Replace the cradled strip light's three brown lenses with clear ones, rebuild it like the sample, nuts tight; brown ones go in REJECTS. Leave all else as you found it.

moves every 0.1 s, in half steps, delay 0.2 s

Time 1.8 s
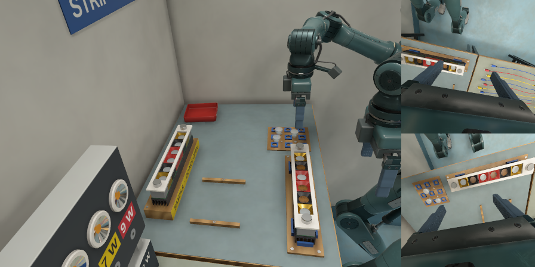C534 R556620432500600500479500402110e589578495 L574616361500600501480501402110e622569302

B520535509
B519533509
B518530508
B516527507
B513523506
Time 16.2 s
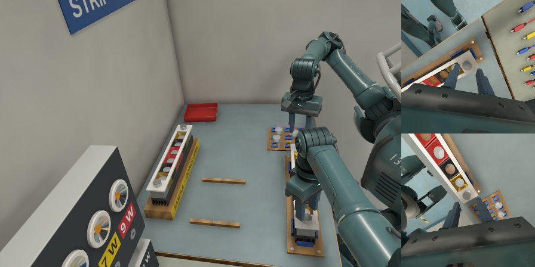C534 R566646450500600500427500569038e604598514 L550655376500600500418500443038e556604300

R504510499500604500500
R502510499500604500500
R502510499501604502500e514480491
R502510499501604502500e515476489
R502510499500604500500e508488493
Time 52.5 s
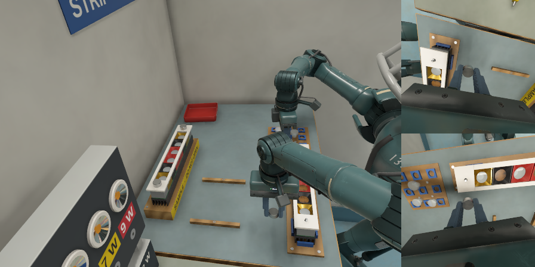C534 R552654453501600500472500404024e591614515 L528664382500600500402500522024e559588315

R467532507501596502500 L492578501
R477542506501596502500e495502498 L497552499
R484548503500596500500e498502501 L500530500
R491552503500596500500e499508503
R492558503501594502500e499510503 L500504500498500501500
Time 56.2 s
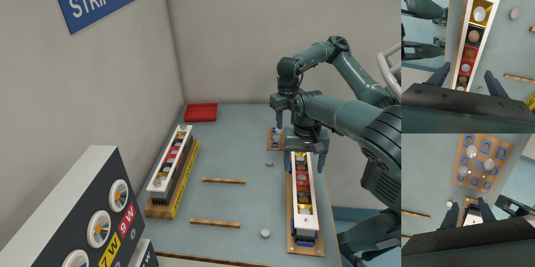C534 R562651473499600500599501514044e617608523 L559655414499600499402500522079e567576342

R521498518499542498500
R511498509502522499500
hold
hold
hold
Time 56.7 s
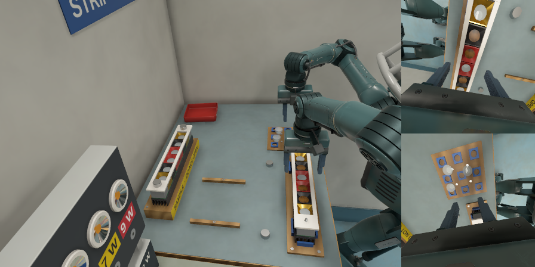C534 R567651477500600500598500479044e622612525 L559656414500600500402500522079e567576342

hold
hold
L499512498
L499526498
L501538497502502499500
L501542497
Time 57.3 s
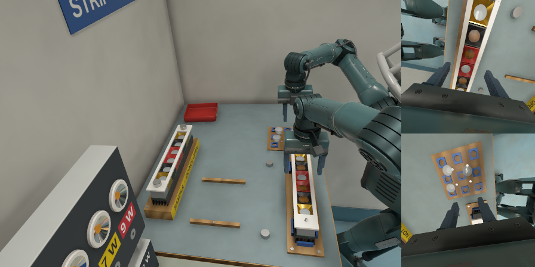C534 R567651477500600501598500479044e622612525 L559658414500600500402500522079e566576343

L501532496
L501520497
L500510500
hold
L500500500
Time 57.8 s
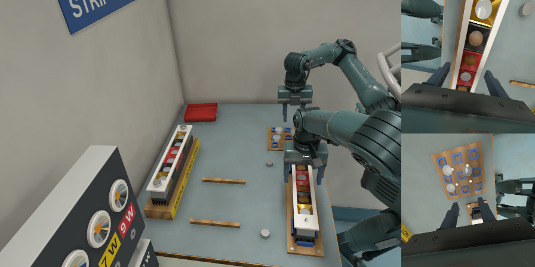C534 R567651477500600501598500479044e622612525 L559665413500600501403500523079e564578344

L500498500500500500465
hold
L500500500
hold
hold
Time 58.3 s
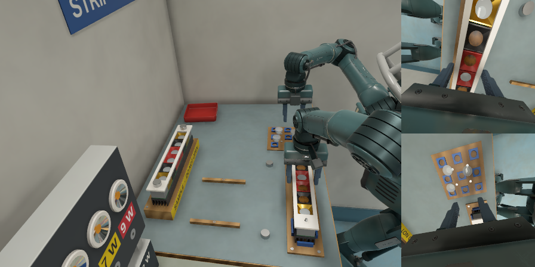C534 R567651477500600501598500479044e622612525 L559665413500600501403500523057e564578343

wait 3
L500494500
L500488500
L500478500
L496470499
L476460504
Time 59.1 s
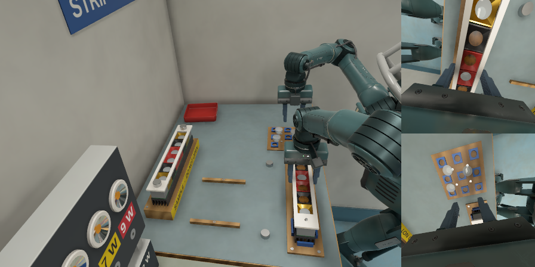C534 R567651477500600501598500479044e622612525 L559664413500600501403500523057e565577343

L450460509
L422478514
L404496516
L396506517
L396506517500500500500
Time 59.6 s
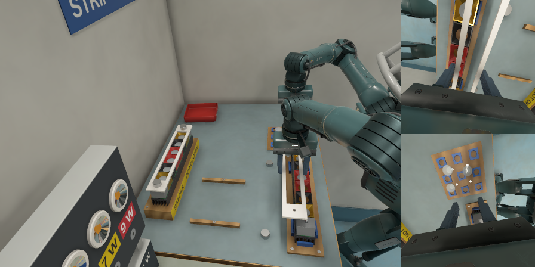C534 R567650477500600501598500479044e622612525 L546656415500600500403500523057e561581344

L396508517
L398510518
L404522516
L414538515
L436560511
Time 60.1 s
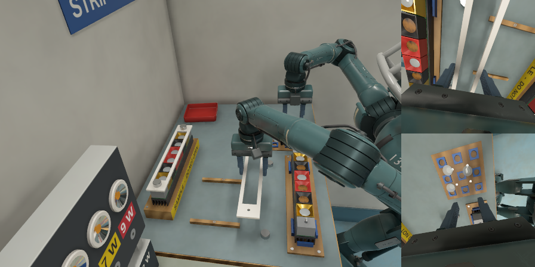C534 R567651477500600501598500479044e622612525 L518659420501600500403501523057e551594354

L458574508
L480576505
L492570503
L498550501
L500528500
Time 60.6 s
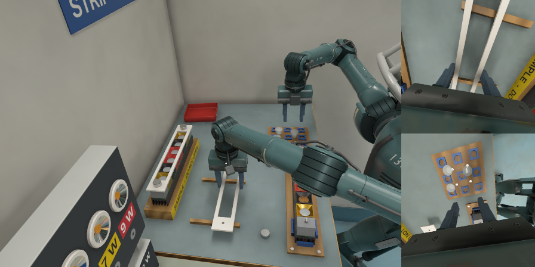C534 R567651477500600501598500479044e622612525 L506676422501600501403501523057e546606359

L502510499
hold
hold
L500502500500500500519
hold
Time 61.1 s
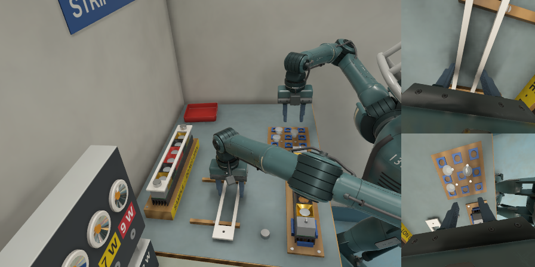C534 R567651477500600501598500479044e622612525 L506681422500600501403500523057e545608359

hold
hold
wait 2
L500496500
L500480500
R499500498498500501486 L502460499
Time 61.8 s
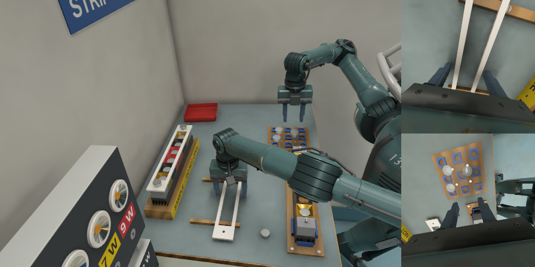C534 R567651477500600501598500479044e622612525 L506682422500600501403500523076e545608359

R497498480494500502500 L513432494
R496498457490500501500 L529416486500500500484
R491498425484500503500e478470484 L554428473
R487498401479502505500e470464481 L576452462
R485498389475502506500e463464477 L588468455
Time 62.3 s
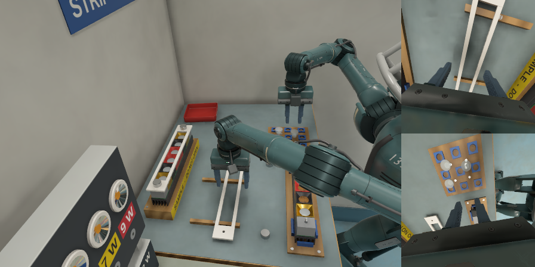C534 R567650473499600497598500479030e621610525 L509668421500600501403500523070e548600356

R485498387472500505500 L592476454
R484496385472500505500 L594482453e539450440
R484496385473500507500 L594484453e544456443
R486496384473500507500 L593482451
R485498389472500505500 L591484452
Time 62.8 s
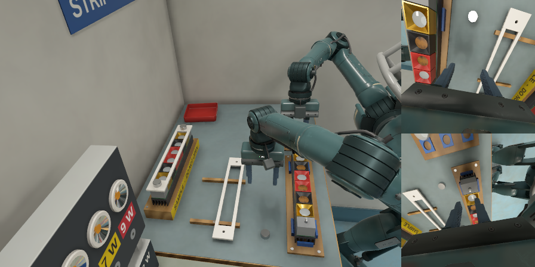C534 R563650441494596473598500478030e608599516 L534658408499600501403499523060e559582336

R486510403474500505500 L579496460
R487520424479500505500e464492474 L564510470
R491522450484500503500 L537518483
R494518470491500503500 L514520493
R496510489494500502500 L502514499
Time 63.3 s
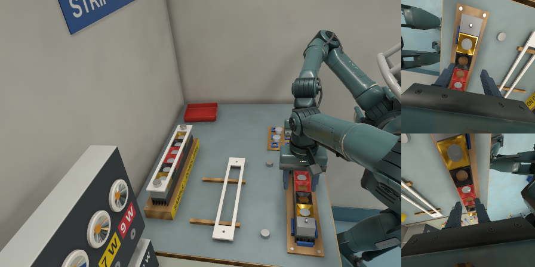C534 R559652416490588454598500478030e597596508 L554657397500600501403499523060e567577326

hold
hold
hold
hold
L500512500
R499502498 L500526500
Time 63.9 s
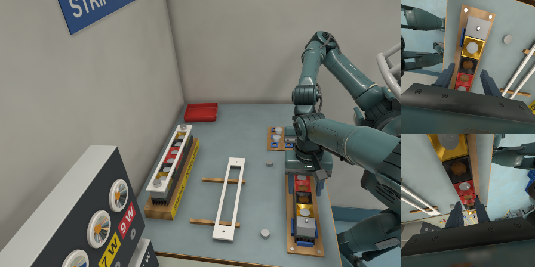C534 R559654414489586451598500478030e596597508 L555659397500600500403500523060e567577326

R497512491 L500538500
R497524484 L499542498498500501500
R496534482 L500534500
R496538482 L498522501
R498532488 L500510500
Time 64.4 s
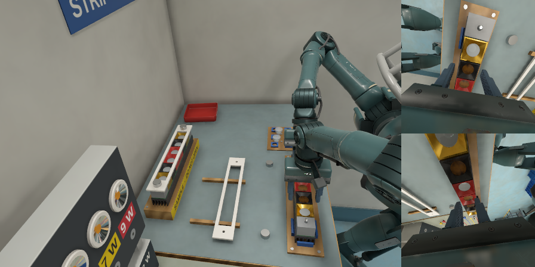C534 R558657412489586451598500478030e593596506 L555668396500600500403500523060e564579329

R501524496
R501526497
L497502499499500498472
hold
hold
